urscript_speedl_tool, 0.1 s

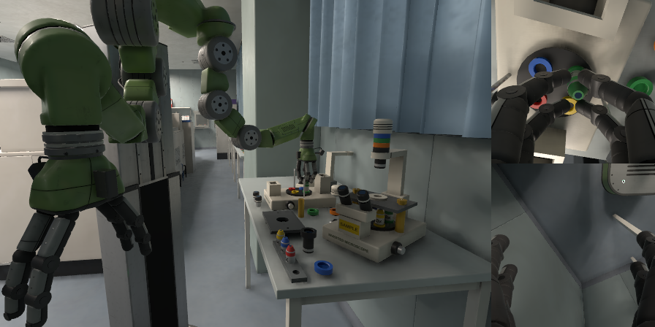R -199 188 301, 0 100 0, 38 0 93, 126, tips 18 -74 147, 18 74 147, -18 74 147, -18 -74 147. L 271 280 1143, 0 100 0, 31 0 -95, 6, tips 19 12 146, 18 -10 146, -18 -10 146, -18 10 146. Base. Camera 1195, 0 17 99, 100 2 0

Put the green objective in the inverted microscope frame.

speedl(in_tool([0.000, 0.000, 0.000, 0.00, 0.00, 0.00]), a=5) # right
rq_move(0) # right
set_thumb([0.000, 0.000, 0.000]) # right
set_index([0.000, 0.000, 0.000]) # right
set_middle([0.000, 0.000, 0.000]) # right
set_ring([0.000, 0.000, 0.000]) # right
speedl(in_tool([0.000, -0.001, -0.014, 0.01, 0.00, -2.11]), a=5) # left
rq_move(229) # left
set_thumb([0.000, 0.000, 0.000]) # left
set_index([0.000, 0.000, 0.000]) # left
set_middle([0.000, 0.000, 0.000]) # left
set_ring([0.000, 0.000, 0.000]) # left
set_base([0.000, 0.000, 0.00])
